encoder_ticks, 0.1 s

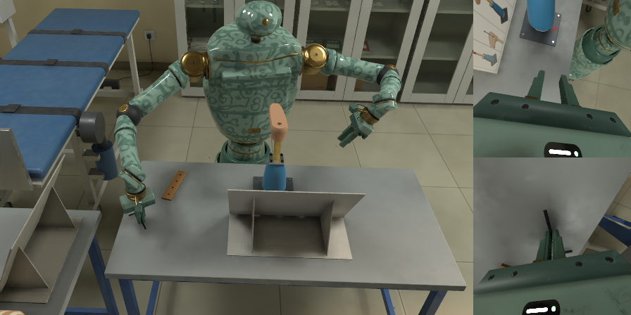R joints 56 60 -51 75 99 -96 -162, 519 -486 732, 1 0 -100, 33 -94 0, 4. L joints 58 75 -41 115 146 -101 -35, 415 284 925, -11 -57 -82, -98 19 -1, 30. Torso joints 234. Base. Camera 1615 -333 1868, -77 14 -62, 17 99 1
2683,2730,1467,2896,3176,954,209,4,2705,2904,1576,3352,3705,901,1649,30,234,0,0,2048

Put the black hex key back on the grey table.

2684,2730,1467,2895,3177,953,208,25,2705,2904,1576,3352,3704,901,1649,30,234,0,0,2048
